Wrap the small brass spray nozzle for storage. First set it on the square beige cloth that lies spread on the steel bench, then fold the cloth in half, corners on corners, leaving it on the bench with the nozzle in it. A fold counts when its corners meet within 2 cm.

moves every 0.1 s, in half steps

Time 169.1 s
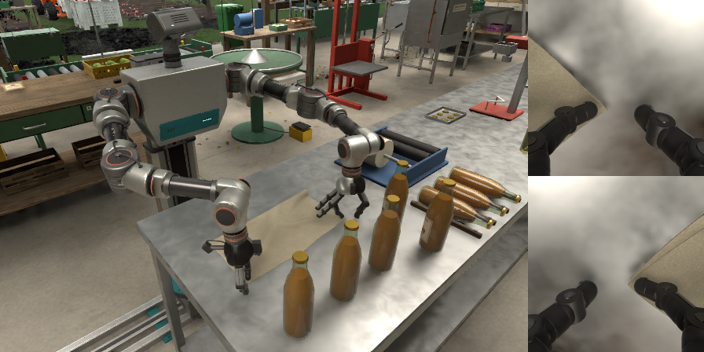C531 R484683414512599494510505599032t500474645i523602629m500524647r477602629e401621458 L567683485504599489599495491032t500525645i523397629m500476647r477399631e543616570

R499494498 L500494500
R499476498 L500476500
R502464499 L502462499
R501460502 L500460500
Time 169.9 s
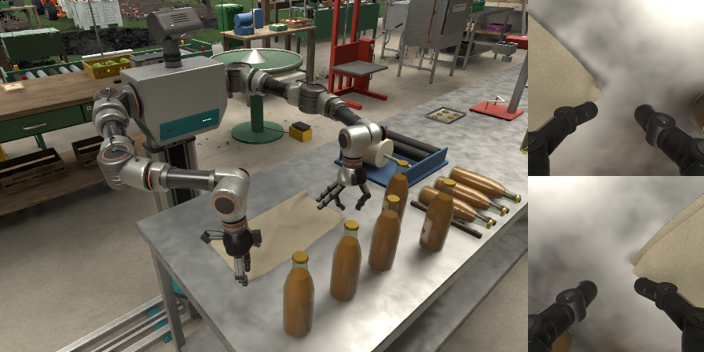C531 R484674413512599493510505599032t500474645i523602629m500524647r477602629e401617457 L567674484504599490599495491032t500525645i523397629m500476646r477399631e544611571

hold
R497488504 L497488504
R493468508 L493468508
R485450514 L488450517
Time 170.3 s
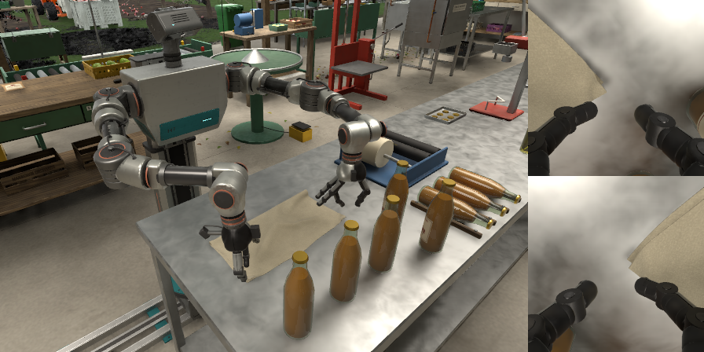C531 R482670415512599493510505599033t500474645i523602629m500524647r477602629e399616457 L566670486504599489599495491032t500525645i523397629m500476646r477399631e545609572

R477436522 L482436527
R469432528e454466482 L478432537
R461436534 L474436546
R455440540 L472440552
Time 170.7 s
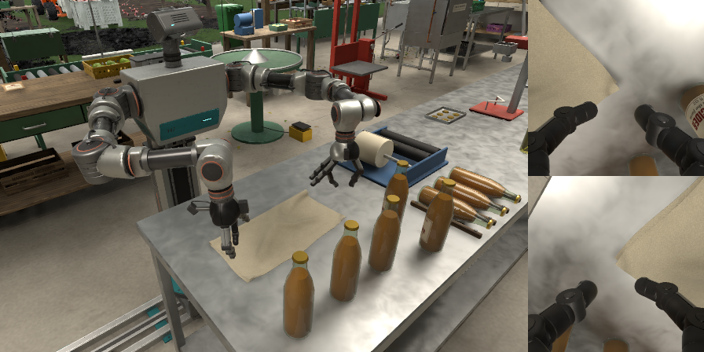C531 R475655421512599493510506599033t500474645i523602629m500524647r477602629e389609453 L561655495505599489599494491032t500525645i523397629m500476646r477399631e551602582

R451444541 L470444557
R449446542 L468444558
R451446541 L470446557
R458454534 L474454548
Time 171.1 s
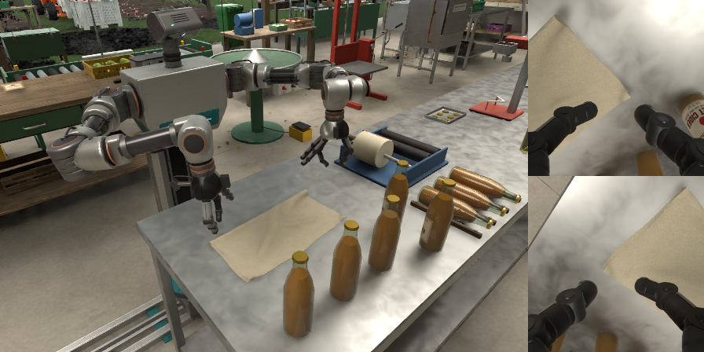C531 R464643431512599492510506599033t500474645i523602629m500524647r477602629e376605450 L555643507505599489599494491032t500525645i523397629m500476646r477399631e556597594

R468466526 L480466536
R481480516 L488482521
L496494506
hold
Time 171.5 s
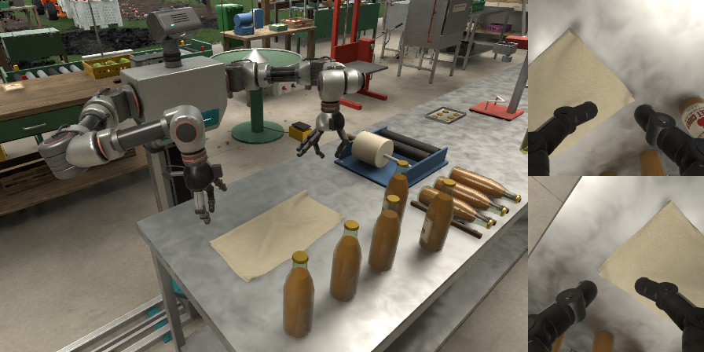C531 R460639434512599493510506599033t500474645i523602629m500524647r477602629e371603450 L552639511504599489599495491032t500525645i523397629m500476646r477399631e557595599

hold
hold
hold
hold
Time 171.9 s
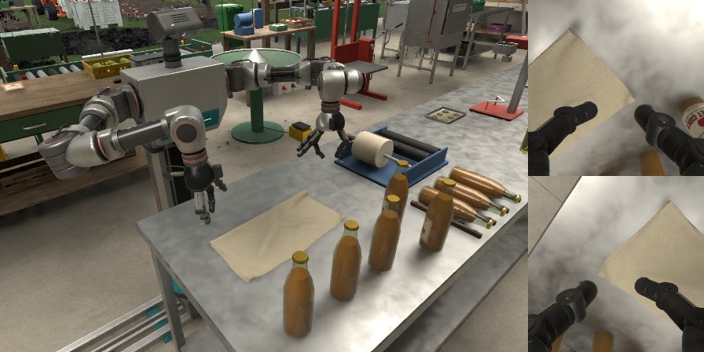C531 R461639433512599493510505599033t500474645i523602629m500524647r477602629e372603450 L552639511504599490599495491032t500525645i523397629m500476646r477399631e557595599

hold
hold
hold
hold
